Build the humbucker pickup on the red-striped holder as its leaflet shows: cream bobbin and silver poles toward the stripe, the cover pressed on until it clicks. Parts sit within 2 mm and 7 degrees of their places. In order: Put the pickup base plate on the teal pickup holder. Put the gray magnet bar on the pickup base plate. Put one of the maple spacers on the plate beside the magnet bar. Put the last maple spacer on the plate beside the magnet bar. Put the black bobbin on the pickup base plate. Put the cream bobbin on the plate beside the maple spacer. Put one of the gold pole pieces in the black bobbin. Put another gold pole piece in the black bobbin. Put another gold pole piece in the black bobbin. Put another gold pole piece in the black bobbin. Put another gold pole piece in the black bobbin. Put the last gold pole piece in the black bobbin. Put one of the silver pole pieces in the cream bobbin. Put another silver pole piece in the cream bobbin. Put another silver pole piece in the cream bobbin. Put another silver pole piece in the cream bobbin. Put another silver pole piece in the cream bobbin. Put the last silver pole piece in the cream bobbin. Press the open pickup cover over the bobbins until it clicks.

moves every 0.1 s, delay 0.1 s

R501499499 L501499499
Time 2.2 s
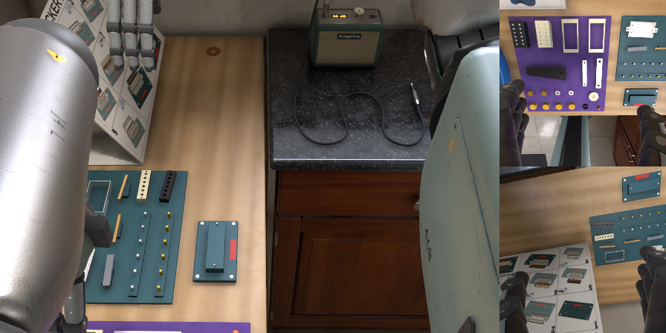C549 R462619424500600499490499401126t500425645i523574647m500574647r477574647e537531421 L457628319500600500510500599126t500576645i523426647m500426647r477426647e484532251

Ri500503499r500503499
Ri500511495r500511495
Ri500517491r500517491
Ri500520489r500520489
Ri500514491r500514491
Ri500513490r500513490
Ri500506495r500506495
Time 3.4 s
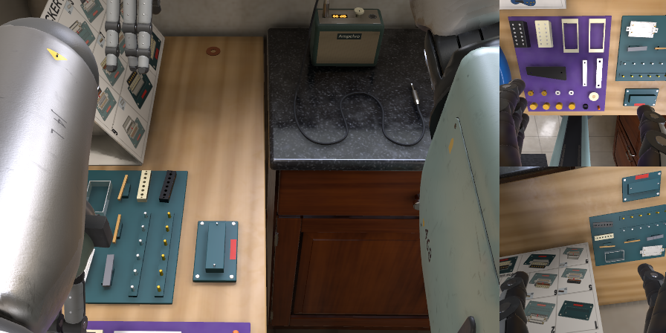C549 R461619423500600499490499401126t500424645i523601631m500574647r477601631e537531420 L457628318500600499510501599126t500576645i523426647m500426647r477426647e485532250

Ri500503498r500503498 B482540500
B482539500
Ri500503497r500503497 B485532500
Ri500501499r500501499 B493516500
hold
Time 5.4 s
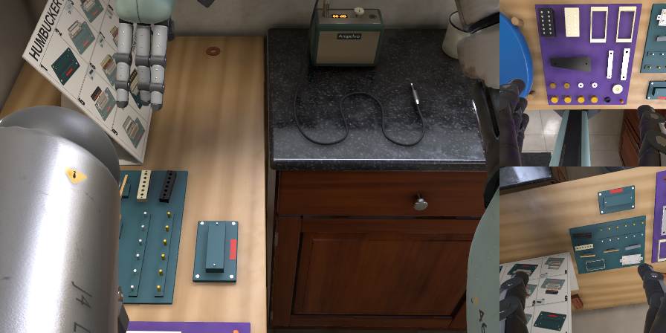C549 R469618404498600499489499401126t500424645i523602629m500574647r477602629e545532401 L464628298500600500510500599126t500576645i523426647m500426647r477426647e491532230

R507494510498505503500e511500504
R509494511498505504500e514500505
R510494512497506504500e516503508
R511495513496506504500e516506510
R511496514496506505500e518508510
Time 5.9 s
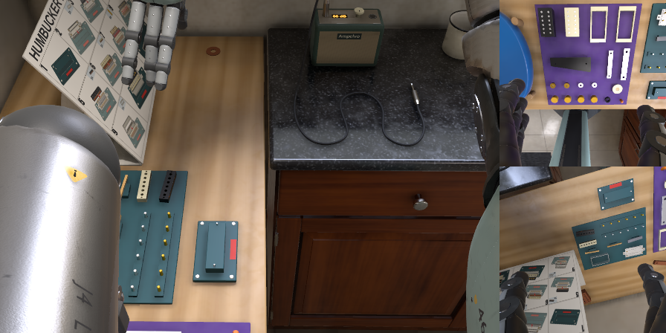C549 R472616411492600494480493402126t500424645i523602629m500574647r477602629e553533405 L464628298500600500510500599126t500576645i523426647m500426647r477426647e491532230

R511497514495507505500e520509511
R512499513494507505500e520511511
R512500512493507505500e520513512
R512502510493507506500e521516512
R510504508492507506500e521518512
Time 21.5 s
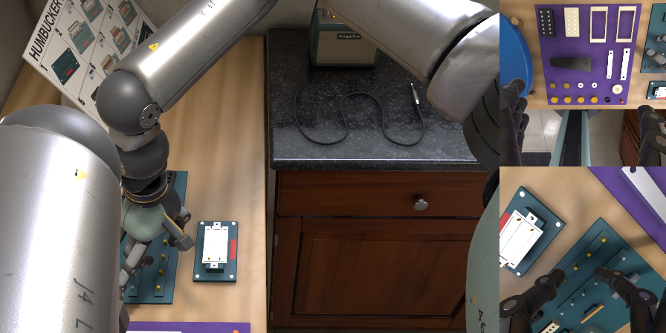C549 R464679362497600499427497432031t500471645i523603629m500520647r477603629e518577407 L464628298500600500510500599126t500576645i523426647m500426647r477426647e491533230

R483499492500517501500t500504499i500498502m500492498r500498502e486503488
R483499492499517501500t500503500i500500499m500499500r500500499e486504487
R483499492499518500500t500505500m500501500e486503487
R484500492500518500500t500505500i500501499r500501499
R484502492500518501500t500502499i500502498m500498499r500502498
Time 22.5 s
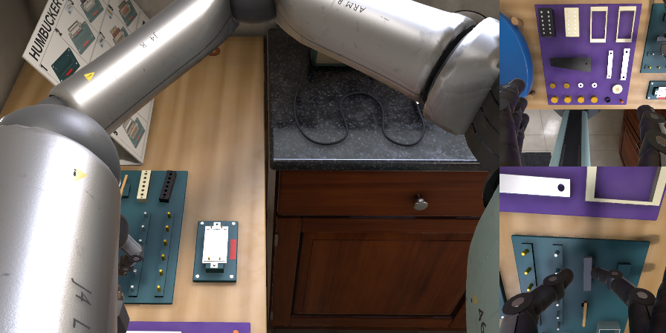C549 R445681354495600500401495491020t500480645i523600632m500518646r477600632e505581394 L464628298500600500510500599126t500576645i523426647m500426647r477426647e491532230

hold
R500498499
hold
R501499500
R500499509
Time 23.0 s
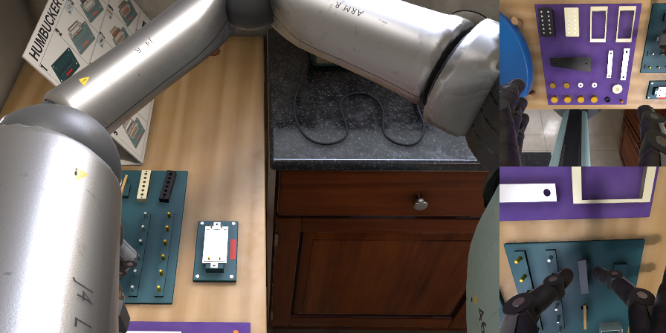C549 R444682354495600500400495496020t500480645i523600632m500518647r477600632e504583393 L464628298500600500510500599126t500576645i523426647m500426647r477426647e491532230

R500500520
R500502524499501499500
R500505523
R500510513e500503500
R501514503t500502500i500503497m500498500r500503497
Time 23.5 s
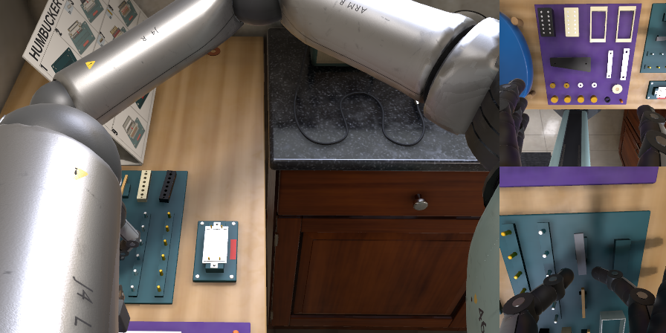C549 R443684364496600499400496497020t500480645i523600632m500518647r477600632e507583397 L464628298500600499510501599126t500576645i523426647m500426647r477426647e491532230

R500510499t500505500m500495500
R501504499m500495500
Rt500505500m500495500
R502499499t500505500m500495500
Rt500505500m500495500
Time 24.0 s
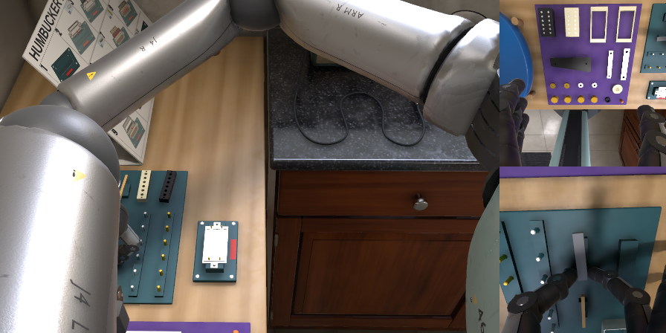C549 R443688365496600499400496497010t500485645i523599632m500513647r477599632e506585396 L464628298500600500510500599126t500576645i523426647m500426647r477426647e491532230

Rt500501500m500498499
Rt500503498i500502498m500493496r500502498
Rt500506497i500498501m500489495r500498501
R501494499i500495504r500495504
R502488499i500494504r500494504
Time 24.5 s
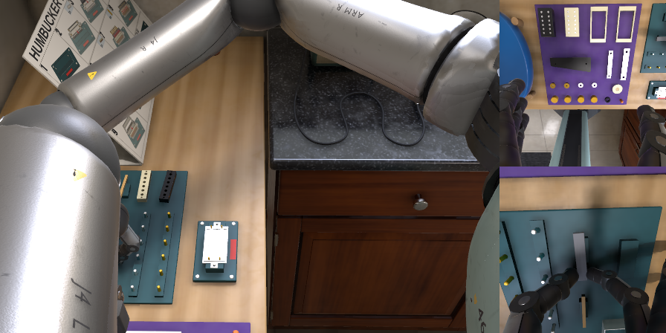C549 R443687365496600499400496497007t500486645i523596635m500511646r477596635e506585396 L464628298500600500510500599126t500576645i523426647m500426647r477426647e491532230

R507482501501500500500i500496503r500496503
R515479503503500500500i500498502r500498502
R527481507505501500500
R539485510506502500500
R545492512507502500500i500499500r500499500e522493520
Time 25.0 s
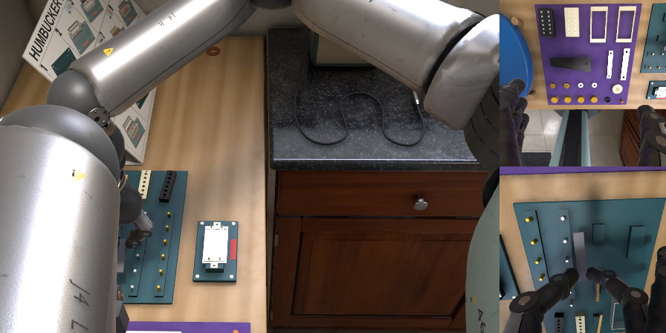C549 R452679367496600505400496498007t500486645i523589640m500511646r477589640e511581401 L464628298500600500510500599126t500576645i523426647m500426647r477426647e491532230

R546497513507501500500i500498501r500498501e519490515
R546499513508501500500i500497502r500497502e518488513
R545500512507502500500i500495503r500495503e517492511
R542501511506502499500e516499511
R535501510506501499500i500498501r500498501
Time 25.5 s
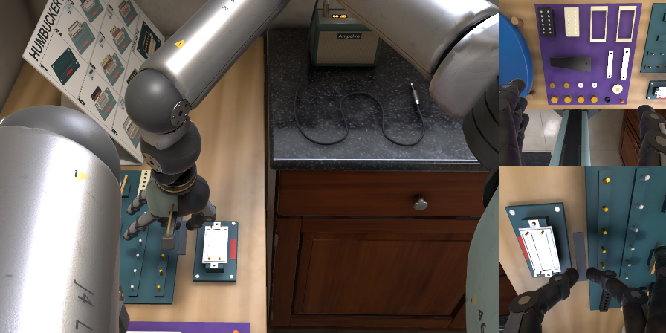C549 R476678375495598518400495500007t500486645i523586642m500511646r477586642e523576410 L464628298500600500510500599126t500576645i523426647m500426647r477426647e491533230

R527502507505501499500i500499500r500499500
R519502504i500499500r500499500
R510500502501500500500
R503499500501500500500i500497502r500497502
Ri500496502r500496502
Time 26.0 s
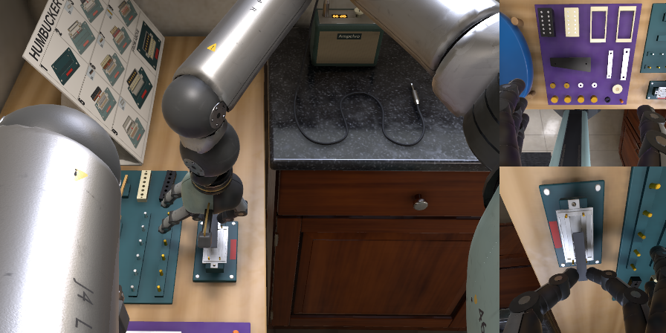C549 R487679378495597523400495501007t500486645i523583643m500511646r477583643e528577414 L464628298500600500510500599126t500576645i523426647m500426647r477426647e491533230

hold
Ri500499500r500499500
Ri500499500m500491497r500499500
R502501499
R502505499500501500500
R501506499
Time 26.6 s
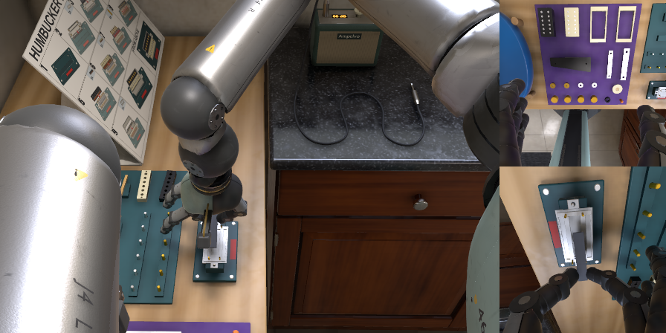C549 R487679378496597524400495501007t500486645i523579645m500511647r477579645e528577413 L464628298500600500510500599126t500576645i523426647m500426647r477426647e491533230

R501505498
R502503497
R503502496
R503501495
R503501495
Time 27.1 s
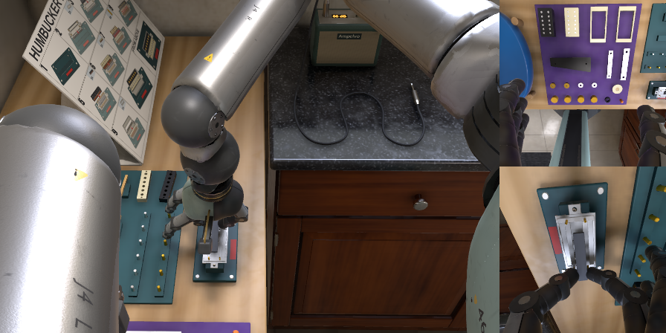C549 R487682377496597524400496502007t500486645i523579645m500511647r477579645e527579413 L464628298500600500510500599126t500576645i523426647m500426647r477426647e491533230

R502501495
R500500495
R500499496
R500498496
R500498496t500503499m500495498
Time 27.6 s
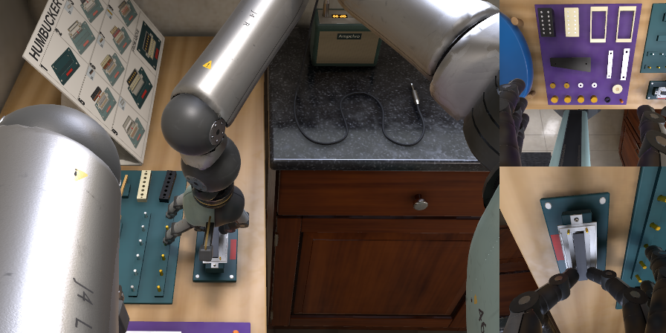C549 R487683375496597524400496502007t500487645i523579645m500511647r477579645e525579412 L464628298500600500510500599126t500576645i523426647m500426647r477426647e491533230

Rt500501500m500499500
Rt500499500m500501500
Rt500499500
Rt500499500m500501500
Rt500498500m500501500
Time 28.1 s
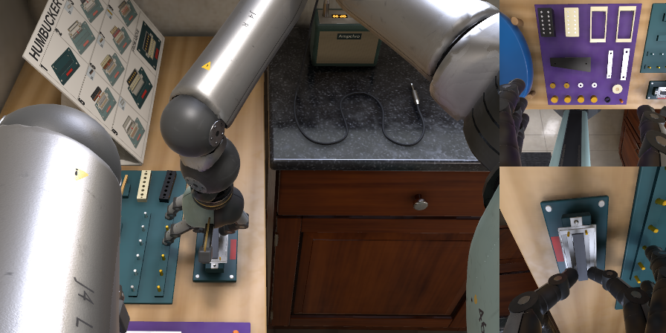C549 R487682375496597523400496502010t500485645i523579645m500513647r477579645e524579411 L464628298500600500510500599126t500576645i523426647m500426647r477426647e491533230

Rt500495500i500502499m500505500r500502499
Rt500495500i500512493r500512493
Rt500497500i500514492r500514492
Ri500514492r500514492
Ri500512492r500512492
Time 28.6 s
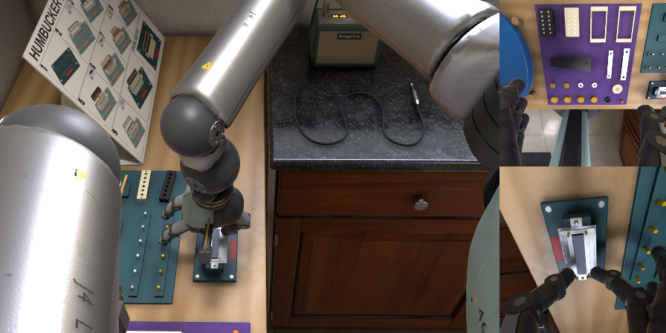C549 R487682375496597523400496502019t500481645i523587640m500517647r477587640e524579411 L464628298500600500510500599126t500576645i523426647m500426647r477426647e491533230

Ri500510492r500510492
Ri500508494r500508494
R501498499
R501495499i500503498m500500499r500503498
R501491499
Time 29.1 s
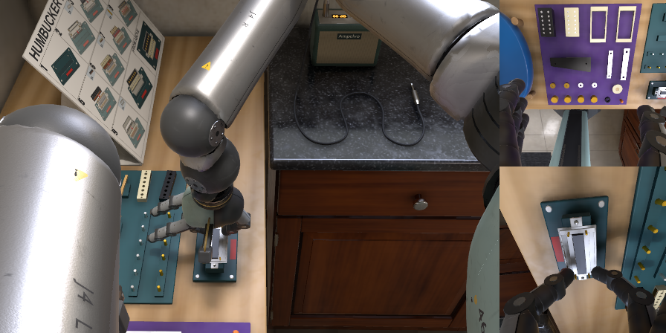C549 R487682375496597523400496502019t500481645i523602630m500518647r477602630e524579411 L464628298500600500510500599126t500576645i523426647m500426647r477426647e491533230

R501491499
hold
hold
hold
hold
hold
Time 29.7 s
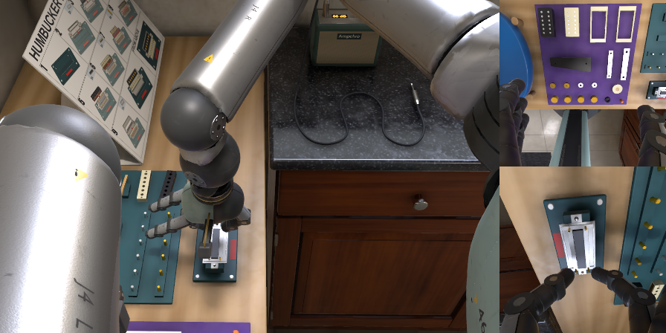C549 R487680375496597523400496502019t500481645i523602629m500518646r477602629e525578412 L464628298500600500510500599126t500576645i523426647m500426647r477426647e491533230

R499499500499500500500t500502500m500499500
R487497503497500500500t500501500
R472496507496500501500t500504499i500499501m500495499r500499501e499497499
R460497510494500501500t500502500i500500499m500499500r500500499e496496497
R452497512492500501500t500501500
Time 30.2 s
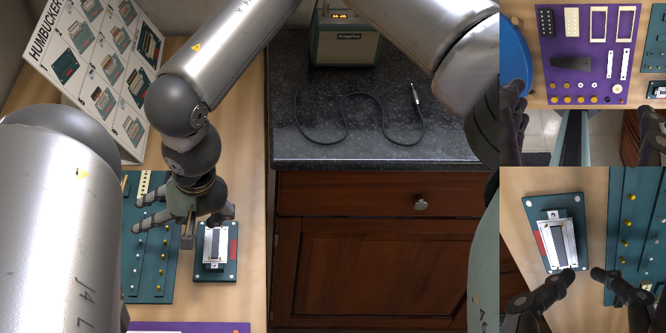C549 R479679377496598519400495502015t500483645i523602630m500516646r477602630e526577412 L464628298500600500510500599126t500576645i523426647m500426647r477426647e491532230

R449498513492500501500t500504499i500499500m500496499r500499500
R449499514492500501500t500501500i500502498m500500501r500502498
R453501513493499501500t500502500m500498500
R460503510494499501500t500499501m500501501e480505485
R469505507495500502500t500499500i500503498r500503498e483503486
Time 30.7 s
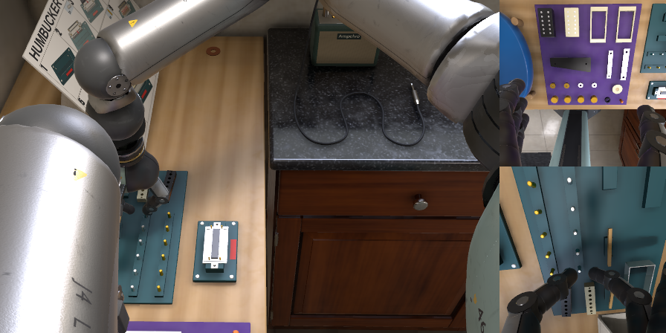C549 R452680384495600504400495502012t500485645i523598633m500514646r477598633e519578408 L464628298500600500510500599126t500576645i523426647m500426647r477426647e491532230

R480505505497500502500t500499500
R491503503499500501500i500504496r500504496
R498499500i500503497r500503497
hold
hold
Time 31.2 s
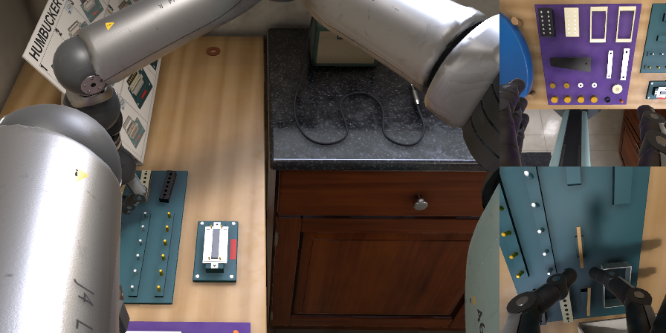C549 R444682386494600500400494502013t500484645i523602630m500515647r477602630e514580403 L464628298500600500510500599126t500576645i523426647m500426647r477426647e491533230

R501505499
R500510499500500500500
R500512499
R500510498t500502500m500498500
R501507499t500505500m500495500
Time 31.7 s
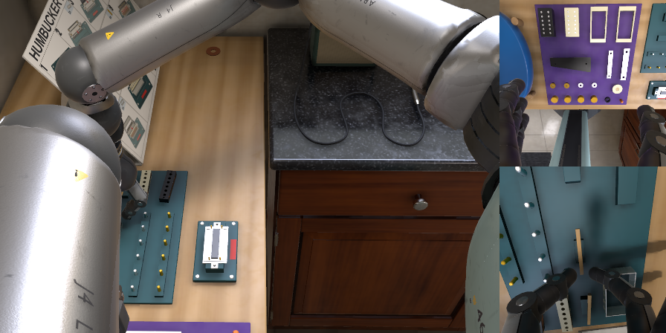C549 R443686386494600500400494502013t500484645i523603629m500515647r477603629e513582403 L464628298500600500510500599126t500576645i523426647m500426647r477426647e491533230

R501503499m500495500
Rt500505500m500495500
Rt500505500m500495500
Rt500505500m500495500
Rt500501500m500498499
